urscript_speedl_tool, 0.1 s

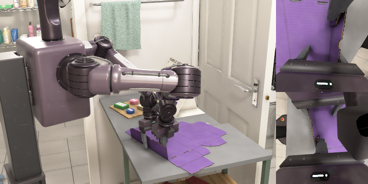R 88 665 1230, -7 97 24, 86 -7 50, 0. L 46 699 1319, 8 98 -16, -84 -2 -54, 80. Base. Camera 716, -1 32 95, 100 4 0

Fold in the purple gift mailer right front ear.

speedl(in_tool([-0.034, 0.040, 0.097, 0.01, 0.00, -0.04]), a=5) # right
rq_move(255) # right
speedl(in_tool([-0.003, 0.001, -0.001, 0.00, 0.00, 0.00]), a=5) # left
rq_move(70) # left
set_base([0.000, 0.000, 0.00])
